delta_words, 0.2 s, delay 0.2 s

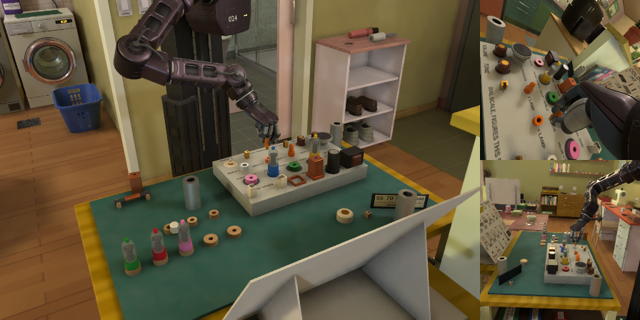R 59 510 1026, 1 100 0, 89 -1 -45, 6, tips 13 30 104, 20 46 105, 5 51 105, -9 36 47, -18 35 43. Base. Camera 640, -2 49 87, 100 4 0

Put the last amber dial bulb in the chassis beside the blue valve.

R right 5 down 12 away 6 cw 1 close 6t501506498i500498499m500495498r500500500l501499501
